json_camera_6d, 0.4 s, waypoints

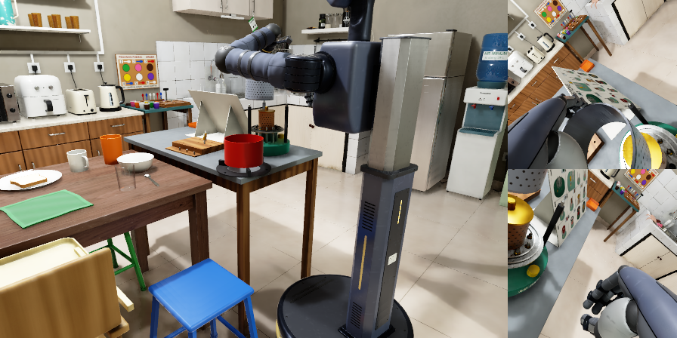R 286 -324 1661, 0 95 32, -65 -24 72, 6, tips 15 36 124, 21 58 126, 4 58 125, -12 58 122, -28 60 109. L 35 -412 1546, 0 95 32, 52 27 -81, 96, tips 15 25 117, 21 -119 117, 4 -120 117, -12 -116 117, -27 -108 99. Base. Camera 1248, 0 -95 -32
{"right": {"position": [0.286, -0.324, 1.661], "rotation": [-0.762, 0.204, -0.615, -0.648, -0.242, 0.722], "gripper": 0.006, "thumb": [0.015, 0.036, 0.124], "index": [0.021, 0.058, 0.126], "middle": [0.004, 0.058, 0.125], "ring": [-0.012, 0.058, 0.122], "little": [-0.028, 0.060, 0.109]}, "left": {"position": [0.035, -0.412, 1.546], "rotation": [0.854, -0.164, 0.494, 0.521, 0.272, -0.809], "gripper": 0.096, "thumb": [0.015, 0.025, 0.117], "index": [0.021, -0.119, 0.117], "middle": [0.004, -0.120, 0.117], "ring": [-0.012, -0.116, 0.117], "little": [-0.027, -0.108, 0.099]}, "base": [0.000, 0.000, 0.000]}

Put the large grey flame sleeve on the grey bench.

{"right": {"position": [0.226, -0.329, 1.639], "rotation": [-0.735, 0.214, -0.644, -0.678, -0.237, 0.695], "gripper": 0.006, "thumb": [0.015, 0.036, 0.124], "index": [0.021, 0.057, 0.126], "middle": [0.004, 0.058, 0.125], "ring": [-0.012, 0.059, 0.122], "little": [-0.027, 0.060, 0.109]}, "left": {"position": [-0.051, -0.407, 1.506], "rotation": [0.858, -0.163, 0.487, 0.513, 0.266, -0.816], "gripper": 0.096, "thumb": [0.013, 0.022, 0.118], "index": [0.020, -0.109, 0.121], "middle": [0.004, -0.114, 0.119], "ring": [-0.012, -0.110, 0.119], "little": [-0.028, -0.111, 0.097]}, "base": [0.000, 0.000, 0.000]}
